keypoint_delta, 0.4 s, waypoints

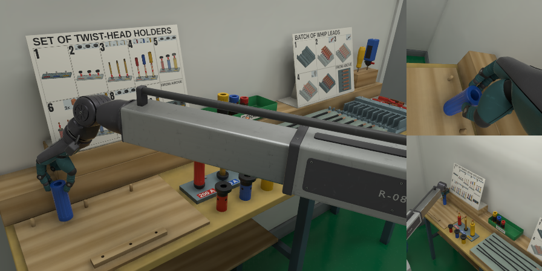R -349 466 688, 0 100 0, -99 0 15, 29, tips 17 27 121, 23 73 122, 6 70 123, -8 30 74, -17 31 65. Base. Camera 572, 1 43 90, 100 -1 0

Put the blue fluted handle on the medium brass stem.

R500486500486501503516501498t498515496i500497500m500482494r500498494l501499495 B500500500
